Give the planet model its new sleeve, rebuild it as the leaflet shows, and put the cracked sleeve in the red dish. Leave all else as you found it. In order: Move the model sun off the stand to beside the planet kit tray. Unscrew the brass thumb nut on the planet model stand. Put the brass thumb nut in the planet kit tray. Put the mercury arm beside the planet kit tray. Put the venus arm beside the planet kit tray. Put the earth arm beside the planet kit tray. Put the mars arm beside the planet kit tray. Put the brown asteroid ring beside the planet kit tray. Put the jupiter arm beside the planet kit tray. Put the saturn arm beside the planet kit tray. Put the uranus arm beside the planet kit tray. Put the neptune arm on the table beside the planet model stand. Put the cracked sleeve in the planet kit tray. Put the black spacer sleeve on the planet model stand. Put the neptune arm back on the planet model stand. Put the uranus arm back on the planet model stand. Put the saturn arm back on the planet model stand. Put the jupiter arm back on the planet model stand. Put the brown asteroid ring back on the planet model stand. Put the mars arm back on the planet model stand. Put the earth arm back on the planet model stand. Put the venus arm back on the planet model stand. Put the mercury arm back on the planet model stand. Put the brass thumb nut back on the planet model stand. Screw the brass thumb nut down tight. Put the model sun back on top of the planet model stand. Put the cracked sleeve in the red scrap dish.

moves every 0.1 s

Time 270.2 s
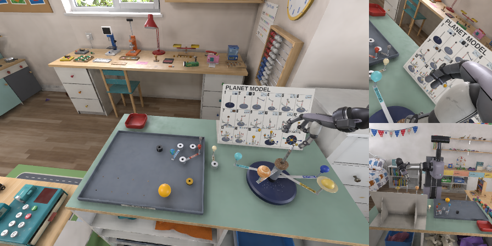C541 R586596336464593492479500598054t513506604i520573605m505573605r491534555e609582248 E492541

R437522512500507500500
R432532514500508500500
R430534514500508500500
R430534514500508501500
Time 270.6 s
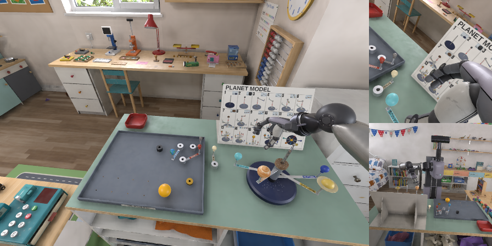C541 R563605341464593495489501599054t513506605i520573605m505573605r491534555e608580252 E492541

R430534513501508501500
R431535513501509501500
R431535513501509500500e479487546
R430535513500508500500
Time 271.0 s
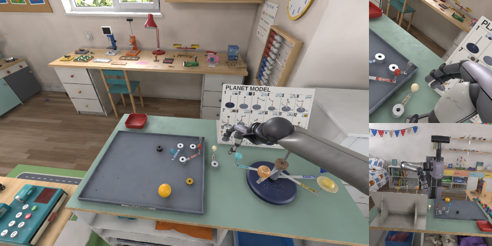C541 R538617346463593500499500600054t513506605i520573605m505573605r491534555e603574265 E492541

R430535514500508501500
R430534514500508501500
R432535513501508500500
R434537513501508500500
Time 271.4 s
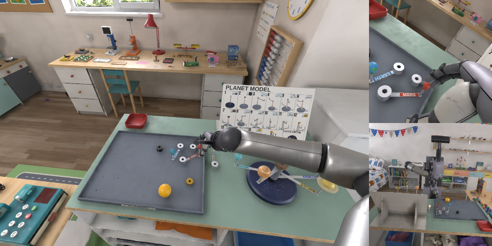C541 R514630351463593502509501600054t513506605i520573605m505573605r491534555e589571284 E492541

R446539510501507500500
R464539507e466520526
R482532503501503500500e481520514
hold
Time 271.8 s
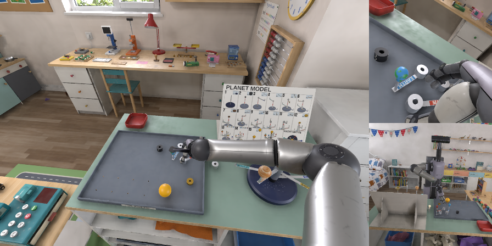C541 R499643354463593505515501599054t513506605i520573605m505573605r491534555e575576295 E492541

R498506500
hold
hold
R499499499
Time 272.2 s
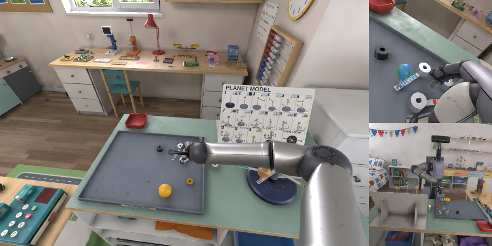C541 R499645354463593506516500599054t513506605i520573605m505573605r491534555e574578296 E492541

R500504502t500505500i500495500m500495500
R501512508
R501520512t500505500m500495500
R501523512t500504500i500496500m500496500
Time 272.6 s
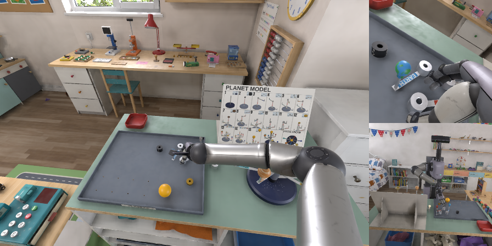C541 R499650357463593506516500599045t513510605i520568605m505568605r491534555e573580297 E492541

R501523508t500505500
R500521504t500502500
R500516501t500505499i500497499m500497499
Rt499500500i500499500m500499500
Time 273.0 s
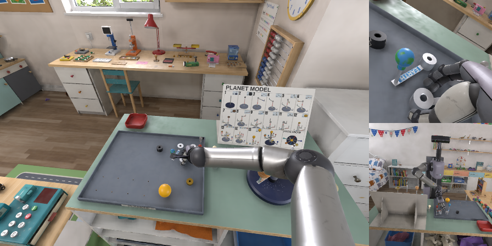C541 R500657359463593506516500599037t513515604i520565605m505565605r491534555e571584298 E492541

Rt500499500
hold
Rt500499500
hold
Rt500505500i500495500m500495500
hold
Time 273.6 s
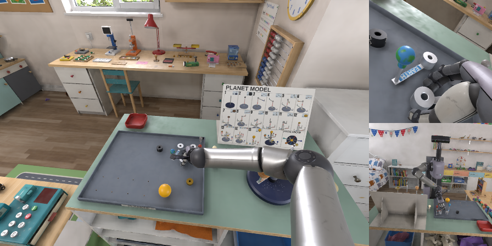C541 R500658359463593506516500599035t513515604i520563605m505563605r491534555e570584298 E492541

Ri500495500m500495500
Rt500504500i500494500m500495500
Rt500504500i500495500m500495500
Rt500504500i500494500m500495500
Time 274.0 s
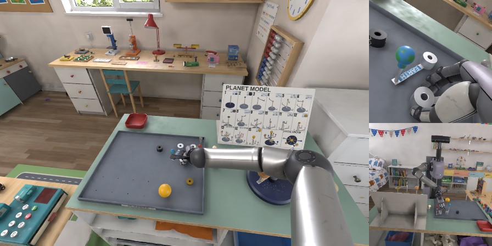C541 R500658359463593506516500599026t513519605i520557606m505558606r491534555e570584298 E492541

Rt499500500i500498500m500499500
Rt500508498i499496499m500496498
Rt501517495i499492497m500492496r500500498
Rt502524492i498489496m499489495
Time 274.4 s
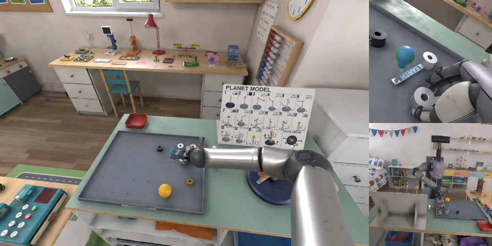C541 R500658359463593506516500599023t513520604i520555605m506557605r491534554e570584298 E492541

R499491499t502522493r500500498
R499477499t502522493i498489497m499489496r500500498
R502460498500499500500r500500498
R507447497r500500498
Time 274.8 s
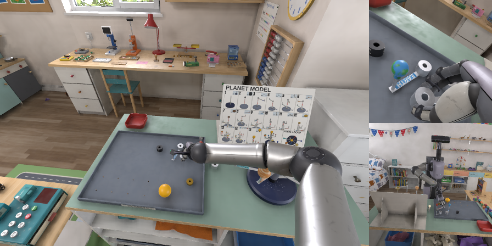C541 R500649359463593506516500599022t513521604i520555605m504556605r491534552e572581297 E492541

R520443494500497500500
R536447490500495500500r500500498e539476471
R551454486500493500500e549486460
R561461483500491500500
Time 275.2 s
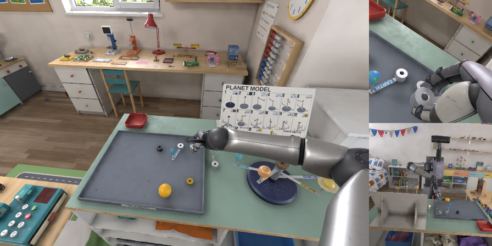C541 R514631355463593504510500600022t513521604i520555605m504556605r491534550e584572288 E492541

R565464481500491500500r500501498
R566466481500490500500
R565465481500490500500
R566466482499490500500
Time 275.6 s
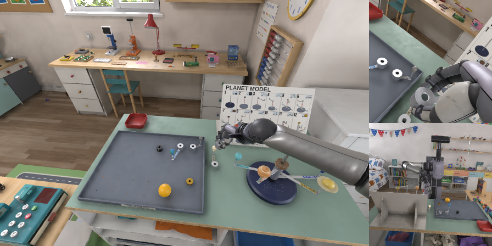C541 R538618349462593500498500600022t513521604i520555605m504556605r491535548e600572269 E492541

R566466482499491500500r500501499
R566466482500491500500
R566466482500490499500
R567466482500490499500
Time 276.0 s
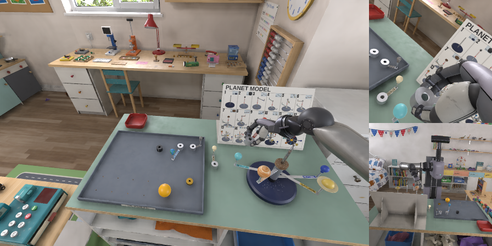C541 R561606343463593495487500599022t513521604i520555605m504556605r491536547e607579254 E492541

R567466482499490499500
R567466482499491500500
R560471483500492500500
R550480486500493500500
